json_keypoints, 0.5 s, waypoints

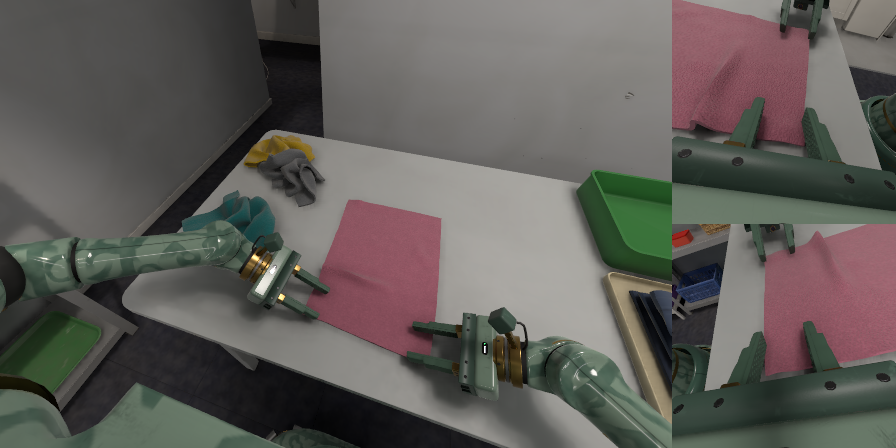R 362 -71 21, 4 89 -45, 100 -5 -1, 44. L 379 125 22, -4 -89 -46, -100 5 -1, 44. Base. Head 18 50. Camera 184 24 515, 61 20 -77, 31 -95 0
{"right": {"points": [357.5, -177.5, 75.8, 330.5, -69.0, 21.8, 394.4, -72.3, 21.0]}, "left": {"points": [383.8, 231.4, 76.9, 346.7, 126.4, 21.9, 410.9, 123.1, 22.3]}, "base": [0.0, 0.0, 0.000], "head": [0.314, 0.873]}

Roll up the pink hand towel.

{"right": {"points": [357.2, -176.8, 70.7, 333.7, -68.5, 16.6, 390.5, -71.4, 16.0]}, "left": {"points": [383.2, 231.9, 72.6, 349.5, 126.8, 17.6, 406.8, 123.9, 18.0]}, "head": [0.312, 0.873]}
